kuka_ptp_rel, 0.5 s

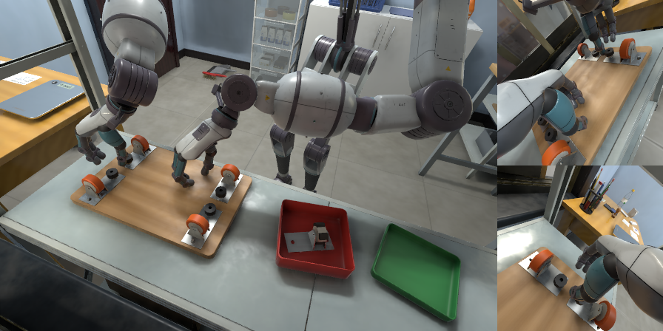R joints 101 25 -107 71 51 -80 119, 863 -190 761, 0 0 -100, 52 -85 0, 46, tips 24 23 154, 34 89 154, 9 90 155. L joints 64 29 -62 98 21 -68 50, 730 16 746, 1 -1 -100, -98 20 -1, 30, tips 22 -35 151, 33 -87 154, 9 -85 153. Torso joints 476. Base. Camera 1033 413 1253, -58 -43 -69, -65 76 7

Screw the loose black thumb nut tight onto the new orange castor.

R: PTP_REL {A1 0.71, A2 2.89, A3 -1.31, A4 7.29, A5 -0.75, A6 -2.08, A7 4.03}
R: GRIP(39.6)
R: SET_thumb({thumb_x -3.4, thumb_y 0.4, thumb_z -0.2})
L: PTP_REL {A1 0.05, A2 0.10, A3 0.10, A4 -0.05, A5 0.19, A6 0.16, A7 -0.10}
L: GRIP(42.8)
L: SET_thumb({thumb_x -0.7, thumb_y 8.7, thumb_z 1.7})
L: SET_index({index_x -0.4, index_y -3.5, index_z -0.3})
L: SET_middle({middle_x 0.0, middle_y -3.8, middle_z 1.5})
